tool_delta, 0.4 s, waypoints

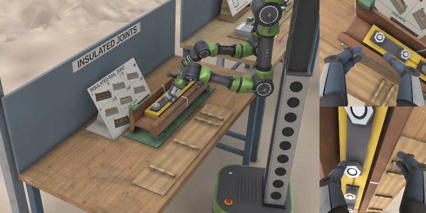R 160 1279 2243, 0 100 0, 98 0 -19, 114, tips 0 -69 144, 12 62 147, -12 62 146. L 52 1207 1995, -50 86 8, 6 -5 100, 49, tips 0 34 145, 12 -33 146, -12 -32 146. Base. Camera 1415, 0 54 84, 100 0 0

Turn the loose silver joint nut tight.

R470533502500500500492t500509501i500500500m500500500 L499501499500500500501t500500500i500500500m500500500 B500500500
